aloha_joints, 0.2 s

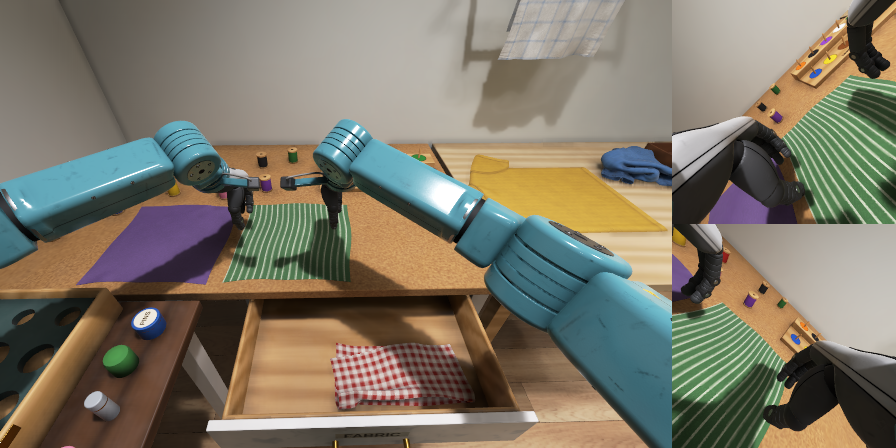R joints 89 0 -68 57 37 -77 52, 691 7 872, 0 0 -100, 100 2 0, 38, tips 15 21 124, 21 73 125, 4 73 125. L joints 95 34 -82 79 55 -66 51, 690 197 870, 0 0 -100, -100 -1 0, 38, tips 15 -20 124, 22 -73 125, 4 -74 126. Torso joints 197. Base. Head 0 40. Camera 201 3 1259, 76 0 -64, 0 -100 0
[1.663, 0.590, -1.439, 1.377, 0.960, -1.159, 0.888, 0.40, 0.015, -0.020, 0.124, 0.022, -0.073, 0.125, 0.004, -0.074, 0.126, 1.555, -0.001, -1.186, 0.999, 0.643, -1.338, 0.911, 0.39, 0.015, 0.021, 0.124, 0.021, 0.073, 0.125, 0.004, 0.073, 0.125, 0.197, 0.000, 0.000, 0.000, 0.001, 0.701]

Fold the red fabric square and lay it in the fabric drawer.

[1.663, 0.591, -1.439, 1.378, 0.960, -1.158, 0.888, 0.40, 0.015, -0.020, 0.124, 0.022, -0.073, 0.125, 0.004, -0.074, 0.126, 1.556, -0.002, -1.186, 0.998, 0.643, -1.338, 0.912, 0.39, 0.015, 0.021, 0.124, 0.021, 0.072, 0.125, 0.004, 0.073, 0.125, 0.197, 0.000, -0.001, 0.000, 0.001, 0.700]
